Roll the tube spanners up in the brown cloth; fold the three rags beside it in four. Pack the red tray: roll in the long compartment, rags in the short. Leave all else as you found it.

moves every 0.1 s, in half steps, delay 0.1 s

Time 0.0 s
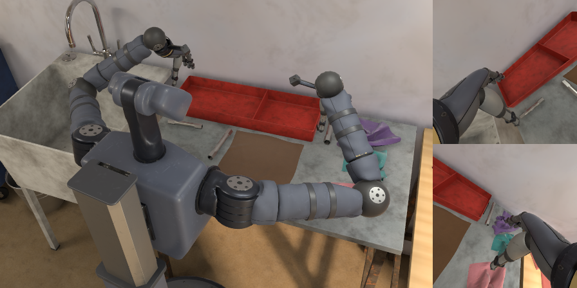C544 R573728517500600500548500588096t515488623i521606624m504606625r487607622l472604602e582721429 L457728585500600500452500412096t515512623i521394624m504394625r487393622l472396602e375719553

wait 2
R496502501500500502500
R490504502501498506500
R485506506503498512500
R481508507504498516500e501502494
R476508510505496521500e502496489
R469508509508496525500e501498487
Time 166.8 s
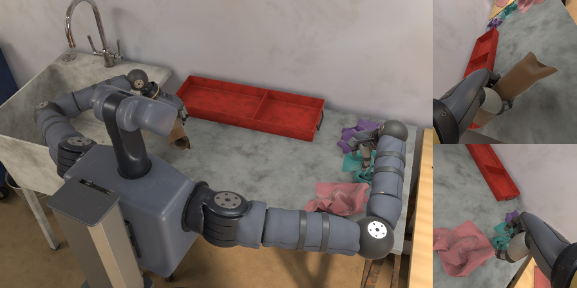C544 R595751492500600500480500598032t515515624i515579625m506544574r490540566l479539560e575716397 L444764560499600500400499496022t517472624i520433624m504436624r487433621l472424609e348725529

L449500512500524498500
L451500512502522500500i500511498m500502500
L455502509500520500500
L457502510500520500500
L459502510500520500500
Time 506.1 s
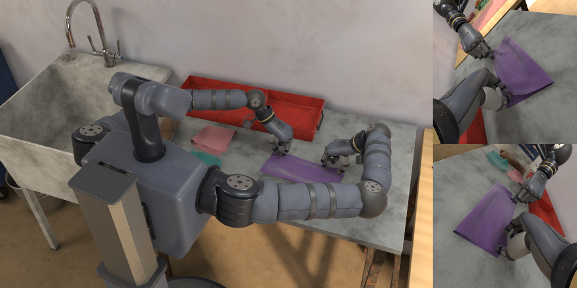C544 R582782513495600503412494548018t515523624i515568625m506543574r490540566l478540559e582724431 L540783536500600500412500548000t516460623i517445624m507455563r490457556l478458551e442729546

Rt500494501
Rt500495501
Rt500496501
Rt500497501
L500502502500500502500
Rt500498501 L496500501501500506500t501491497i501509497m500500502r500501502l500501501e506484501
Rt500498501 L490496502504500509500t499502500i499499500m500501504r500501503l500501503e507480502
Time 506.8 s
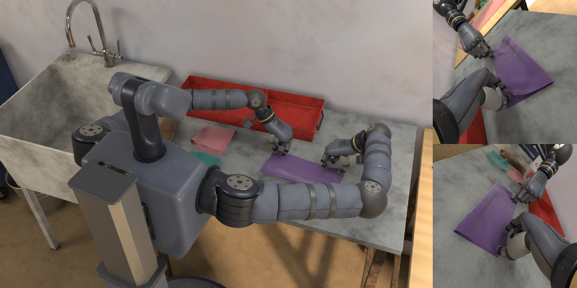C544 R582782513495600503412494548018t515523624i515568625m506543574r490540566l478539560e582724431 L540783536499600500412499548000t516460623i517445624m507455563r490457556l478458551e442729546

Rt500498501 L489496505504500507500t499512502i498489502m499501509r500502508l501502506e501486504
Rt500498501 L487498507t499510502i498492502m499501506r500501505
Rt500499500 L488498509t499515501i498486501l500501503
R502506500 L487500507t500505500i499496500m500500502r500500502l500500502
L487500505t500506500i499492500m500500502r500500502
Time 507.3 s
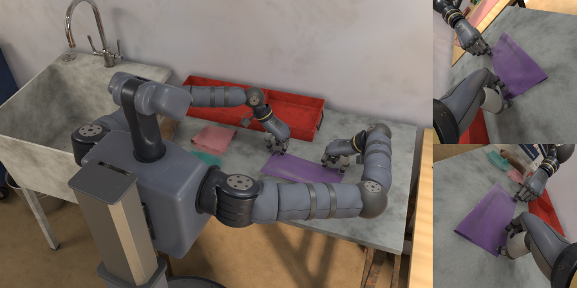C544 R583782513495600503412494548017t515524625i515568625m506543574r490540566l478539560e582724430 L536782538495600503412495548014t515473625i515433626m506456570r490459563l478461557e441726547

Rt500499500 L487500505t500502500i500498500m500500502r500500502l501500502
L485500508t500503500i500496500m500500502r500500502
Rt499499500 L485502506m500500502
Rt499500500 L485502506
L485500508
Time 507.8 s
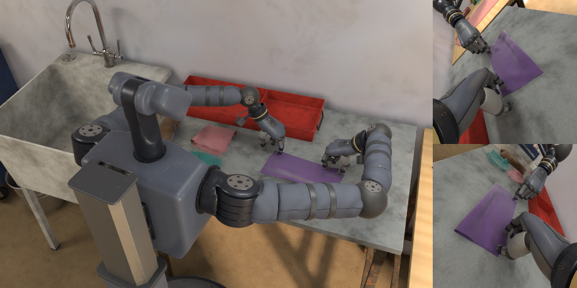C544 R583782513495600503412494548016t515524624i515568625m506543574r490540566l478539560e582724431 L532782539496600502412495548021t515477624i515425626m506456574r490460566l479461559e436726550

L487500507i501503499
L489500507
L493494506i500503500
Rt499500500 L495488503
L496484501
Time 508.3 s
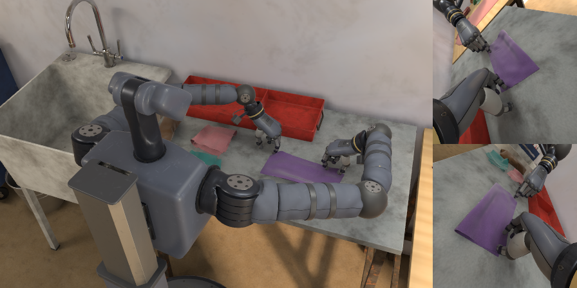C544 R583782513495600503412494548016t515524624i515568625m506543574r490540566l478539560e582724431 L529781541495600502412495548020t515477624i515428625m506456574r490460566l479461559e433726551

Rt499501500 L498482500
L500488502
hold
hold
hold
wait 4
